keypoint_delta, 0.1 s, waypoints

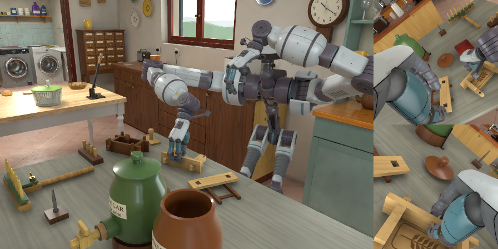R -23 568 1195, 2 100 -4, -50 -3 -87, 6, tips 22 43 153, 30 69 155, 6 70 154. L 212 265 1236, 0 100 -1, 76 0 65, 34, tips 22 -31 153, 30 -85 155, 6 -85 154. Base. Camera 619, 0 33 95, 100 -1 0

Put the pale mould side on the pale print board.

R502500502497500495503500505t500501500i500499500m500499500 L499500499505499505498500499t500500500i500500500m500500500 B500500500
